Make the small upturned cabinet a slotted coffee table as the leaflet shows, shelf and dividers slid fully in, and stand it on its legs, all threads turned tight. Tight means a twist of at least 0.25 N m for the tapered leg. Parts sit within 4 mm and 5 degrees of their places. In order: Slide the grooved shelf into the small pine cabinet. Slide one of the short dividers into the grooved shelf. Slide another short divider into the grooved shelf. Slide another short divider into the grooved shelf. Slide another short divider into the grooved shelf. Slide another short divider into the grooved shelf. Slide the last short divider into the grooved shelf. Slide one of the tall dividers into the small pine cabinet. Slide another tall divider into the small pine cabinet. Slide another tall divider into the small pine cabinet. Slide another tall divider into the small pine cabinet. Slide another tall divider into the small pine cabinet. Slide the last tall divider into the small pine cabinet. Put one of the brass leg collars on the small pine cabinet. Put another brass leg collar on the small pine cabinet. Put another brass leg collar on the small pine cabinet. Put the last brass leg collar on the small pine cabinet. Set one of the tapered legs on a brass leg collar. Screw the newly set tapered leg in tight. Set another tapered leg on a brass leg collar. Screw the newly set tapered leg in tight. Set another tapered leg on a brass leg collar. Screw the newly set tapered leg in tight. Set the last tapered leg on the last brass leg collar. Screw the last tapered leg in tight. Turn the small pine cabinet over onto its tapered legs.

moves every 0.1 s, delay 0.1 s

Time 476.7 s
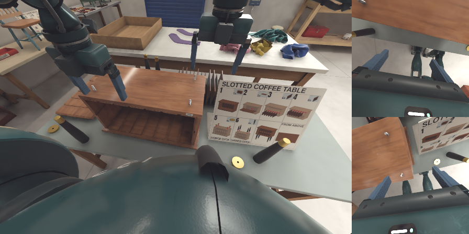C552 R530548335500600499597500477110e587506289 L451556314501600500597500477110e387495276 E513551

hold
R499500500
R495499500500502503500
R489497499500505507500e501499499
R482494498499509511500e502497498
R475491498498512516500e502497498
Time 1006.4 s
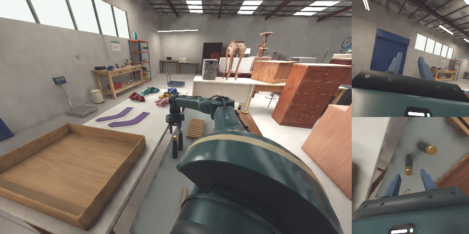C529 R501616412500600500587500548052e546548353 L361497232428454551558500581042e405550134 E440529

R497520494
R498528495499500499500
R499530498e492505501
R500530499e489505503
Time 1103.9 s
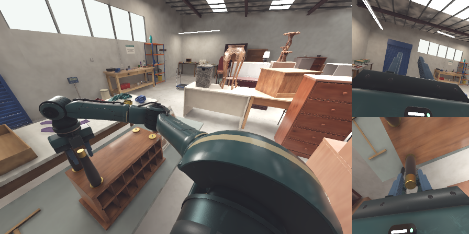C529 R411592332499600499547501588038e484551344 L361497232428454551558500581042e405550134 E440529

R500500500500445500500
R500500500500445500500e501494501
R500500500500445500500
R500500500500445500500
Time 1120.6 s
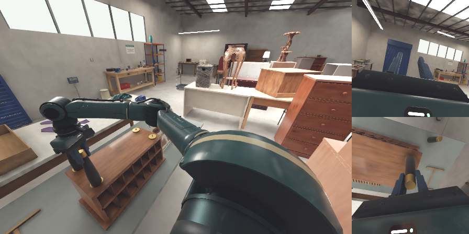C529 R411592332499600500496500400027e485548344 L361497232428454551558500581042e405550134 E440529

hold
R500500500500512500500
R500500500500534500500
R500500500500550500500e500500500
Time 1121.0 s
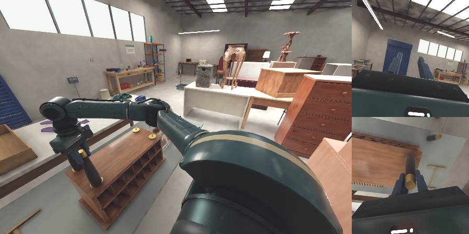C529 R411592332499600500473499404027e485548344 L361497232428454551558500581042e405550134 E440529

R500500500500555500500
R500500500500555500500
R500500500500554500500
R500500500500555500500e500500500
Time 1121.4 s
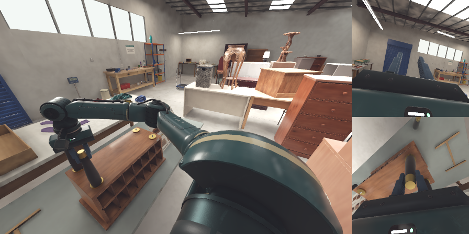C529 R411593332499600500411499454027e485549344 L361498232428454551558500581042e405550134 E440529

R500500500500555500500
R500500500500555500500
R500500500500555500500
R500500500500555500500e500500500
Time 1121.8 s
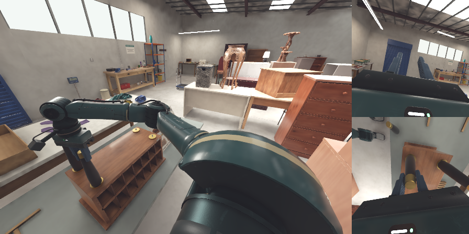C529 R411593332499600500406499534027e484550344 L361497232428454551558500581042e405550134 E440529

R500500500500555500500
R500500500500555500500
R500500500500555500500
R500500500500555500500
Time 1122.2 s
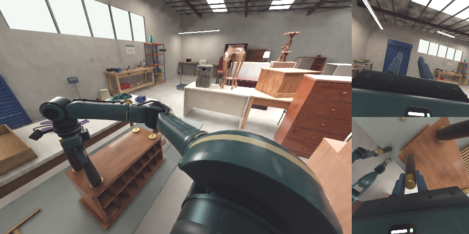C529 R411593332499600500461500592027e484551344 L361497232428454551558500581042e405550134 E440529

R500500500500555501500e499501500
R500500500500554501500
R500500500500554500500
R500500500500555500500e498502499
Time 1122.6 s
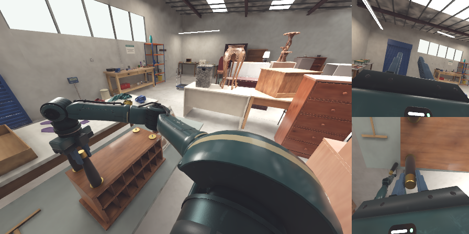C529 R411593332499600500541501591027e484552344 L361498232428454551558500581042e405550134 E440529

R500500500500556500500
R500500500500555500500
R500500500500555500500e500500500
R500500500500555500500
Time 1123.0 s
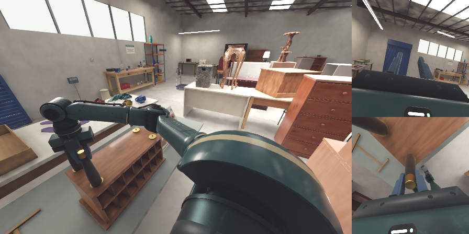C529 R411593332499600500595501532027e484553343 L361498232428454551558500581042e405550134 E440529

R500500500500555500500
R500500500500555500500
R500500500500555501500
R500500500500555501500
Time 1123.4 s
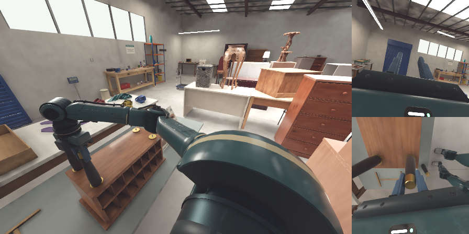C529 R411593332499600500588501452026e484555343 L361497232428454551558500581042e405550134 E440529

R500500500500555500500e501501500
R500500500500543500500
R500500500500521500500
hold
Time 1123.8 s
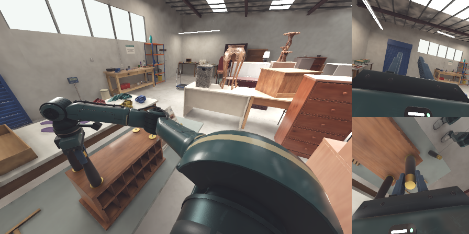C529 R411593332499600500545500411026e484555343 L361497232428454551558500581042e405550134 E440529

hold
R500500500500477500512
R500500500500455500500
R500500500500447500500
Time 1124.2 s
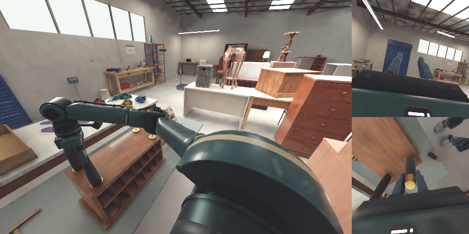C529 R411593332499600500572500430036e484555343 L361497232428454551558500581042e405550134 E440529

R500500500500446500500
R500500500500446500500e502493502
R500500500500446500500
R500499500500447500500
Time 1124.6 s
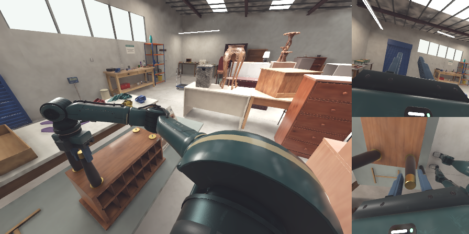C529 R411593332499600500600501504038e484553343 L361498232428454551558500581042e405550134 E440529

R500500500500446500500
R500500500500446500500
R500500500500446500500
R500500500500446500500
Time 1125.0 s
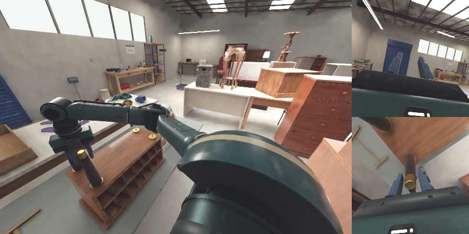C529 R411593332499600500566501575038e484553344 L361498232428454551558500581042e405550134 E440529

R500500500500450500500e501496501
R500500500500469500500
R500500500500489500500
R500500500
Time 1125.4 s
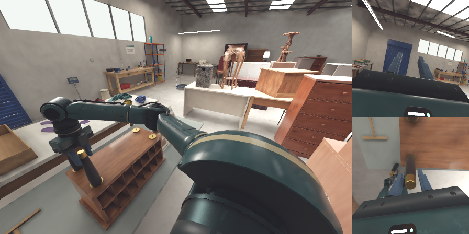C529 R411593332499600499524501597038e484551344 L361498232428454551558500581042e405550134 E440529

hold
R500500500500500500462
hold
hold
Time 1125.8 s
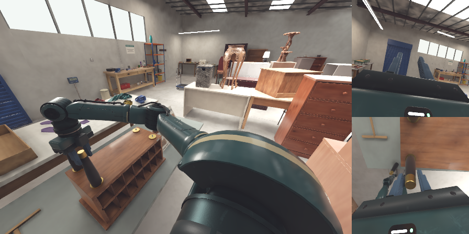C529 R411593332499600499523501597028e484551344 L361498232428454551558500581042e405550134 E440529

hold
R500500500500504500500
R500500500500523500500
R500500500500543500500
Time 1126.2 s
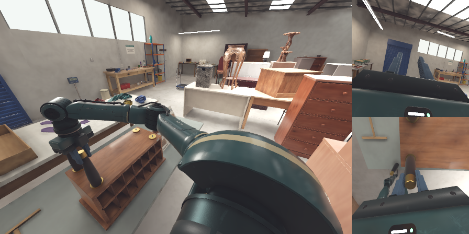C529 R411593332499600499537501593027e484552344 L361498232428454551558500581042e405550134 E440529

R500500500500552500500e500500500
R500500500500554500500
R500500500500555500500
R500500500500491500500 L500500500
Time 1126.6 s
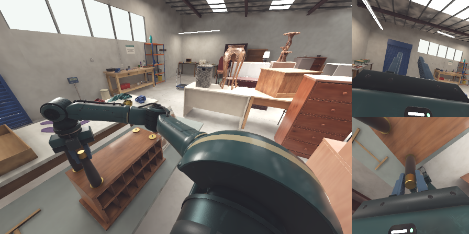C529 R411593332499600500592501540027e484553344 L361498232428454551558500581042e405550134 E440529

hold
hold
hold
hold
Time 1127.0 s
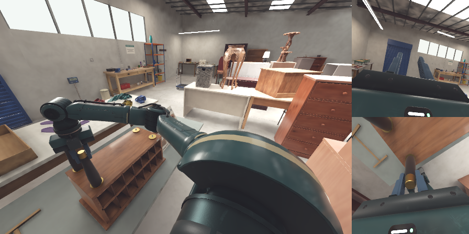C529 R411593332499600500578501562027e484553344 L361498232428454551558500581042e405550134 E440529

R500501500500502500500
R500501500500506500500
R500501500500510500500
R500501500500511500500
R500501500500511500500
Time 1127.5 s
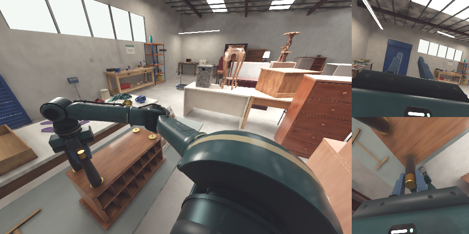C529 R411593332499600500584501554027e484553344 L361498232428454551558500581042e405550134 E440529

R500501500500511500500
R500501500500511500500e501497501
R500501500500511500500
R500501500499512500500
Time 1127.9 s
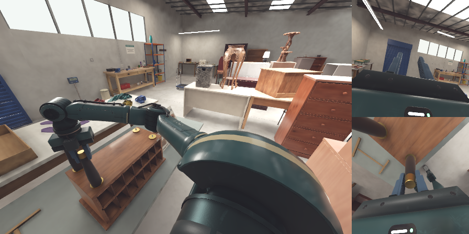C529 R411593332499600500591501542026e484552344 L361497232428454551558500581042e405550134 E440529

R499501501499512500500
R499501501500508500500
hold
hold
